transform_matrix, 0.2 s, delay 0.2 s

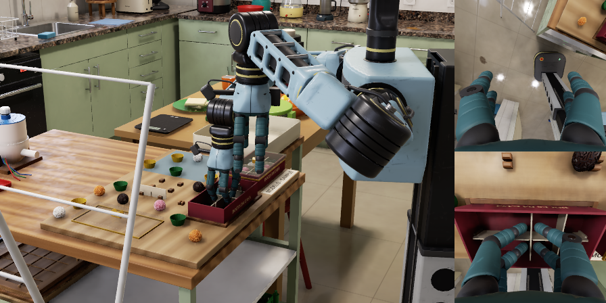R 401 -128 52, 0 0 -100, -32 -95 0, 10, tips 18 -12 131, 19 14 131, -19 13 131, -19 -12 131. L 302 279 313, 0 0 -100, 0 -100 0, 112, tips 19 66 131, 19 -66 131, -19 -66 131, -19 66 131. Base. Camera 223 1393 708, 10 -94 -33, -99 -11 0
right matrix: 0.949 -0.316 0.003 0.401 -0.316 -0.949 -0.002 -0.128 0.004 0.001 -1.000 0.052; gripper: 0.010; thumb: 0.018 -0.012 0.131; index: 0.019 0.014 0.131; middle: -0.019 0.013 0.131; ring: -0.019 -0.012 0.131
left matrix: 1.000 0.000 -0.002 0.302 0.000 -1.000 -0.002 0.279 -0.002 0.002 -1.000 0.313; gripper: 0.112; thumb: 0.019 0.066 0.131; index: 0.019 -0.066 0.131; middle: -0.019 -0.066 0.131; ring: -0.019 0.066 0.131
base: 0.000 0.000 0.000

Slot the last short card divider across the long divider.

right matrix: 0.949 -0.316 0.003 0.402 -0.316 -0.949 -0.002 -0.129 0.004 0.001 -1.000 0.059; gripper: 0.016; thumb: 0.018 -0.016 0.130; index: 0.019 0.016 0.131; middle: -0.019 0.015 0.131; ring: -0.019 -0.016 0.130
left matrix: 1.000 0.000 -0.001 0.302 0.000 -1.000 -0.001 0.279 -0.001 0.001 -1.000 0.313
